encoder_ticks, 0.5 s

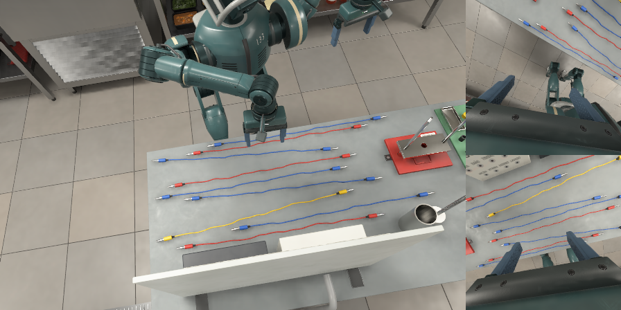R joints 141 17 -123 81 -46 85 -114, 481 -96 290, 10 -1 -99, -31 -95 -2, 90. L joints 8 135 27 107 -35 102 -148, 290 299 360, 0 0 -100, 0 -100 0, 110. Torso joints 287. Base. Camera 899 -318 1125, -44 12 -89, 40 91 -7
3654,2246,646,2965,1528,3017,751,90,2135,3584,2356,3264,1648,3213,361,110,287,0,0,2048

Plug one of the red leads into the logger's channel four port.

3613,2346,610,3051,1366,2958,970,76,2135,3584,2356,3264,1648,3214,361,110,286,0,0,2048
